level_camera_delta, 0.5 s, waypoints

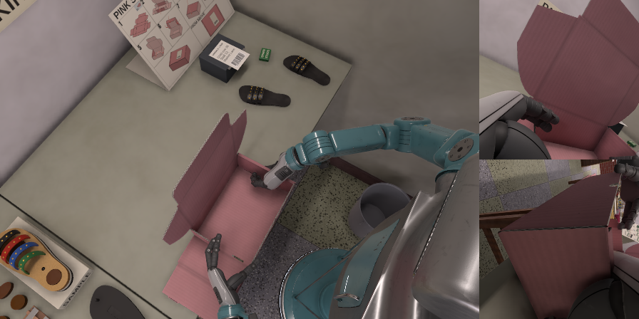R 50 995 374, -48 77 42, -57 8 -82, 5, tips 16 37 124, 21 57 125, 4 58 125. L -18 932 138, 46 25 85, 86 10 -50, 96, tips 15 12 123, 22 -106 124, 5 -106 125. Base. Camera 1818, -1 92 39, 100 1 0

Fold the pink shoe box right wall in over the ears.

R501516504504500504495t500511496i500494498m500496498 L500508502496500496487t492488501i500500500m495500499 B500500500
